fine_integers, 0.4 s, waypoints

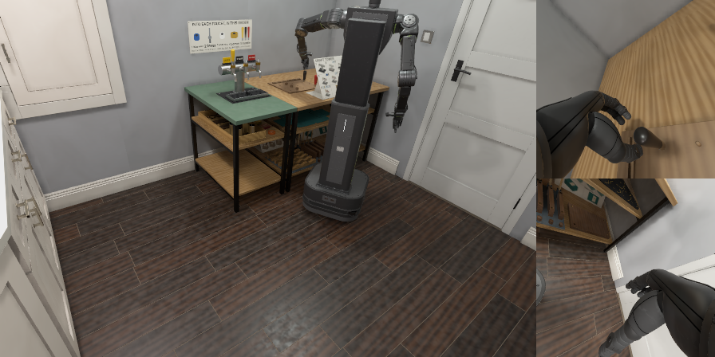R 164 -299 660, -7 -19 -98, 99 13 -10, 81, tips 13 -10 103, 18 89 104, 3 90 105, -11 90 102, -24 88 86. L 548 520 889, 1 0 -100, -100 0 -1, 40, tips 12 -13 104, 19 -66 106, 5 -65 105, -8 -34 56, -18 -33 50. Base. Camera -2054 -271 1515, 78 32 -55, 41 -91 5
16351,-29859,65999,20031,23138,-2897,8060,1265,-1045,10327,1770,8905,10425,335,8966,10526,-1050,8997,10215,-2363,8790,8573,54790,51974,88878,-22145,22227,-49,3998,1241,-1314,10448,1949,-6608,10572,497,-6535,10475,-827,-3381,5582,-1818,-3329,4971,0,0,0

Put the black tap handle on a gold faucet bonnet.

16341,-29862,66000,20034,23145,-2897,8060,1252,-1034,10329,1776,8898,10428,330,8961,10529,-1056,8989,10218,-2367,8783,8577,54954,51869,84709,-22310,22204,-49,4006,1262,-1343,10455,1946,-6606,10574,498,-6549,10455,-828,-3384,5512,-1801,-3331,4926,1,-9,-2
